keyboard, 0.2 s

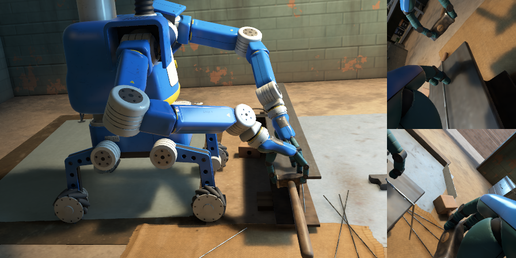R 225 548 1081, 12 99 -3, 98 -12 -16, 56, tips 13 12 124, 25 77 125, -1 89 126. L 276 576 1288, 21 98 4, -21 0 98, 96, tips 16 31 110, 29 -113 117, 7 -128 110. Base. Camera 784, -3 33 94, 100 8 0

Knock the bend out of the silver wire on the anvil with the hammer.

R> r1 s3 x15 L> d2 r7 w1 k2 q7 j1 thumb -1 2 -1 index 1 -5 -3 middle -2 0 0
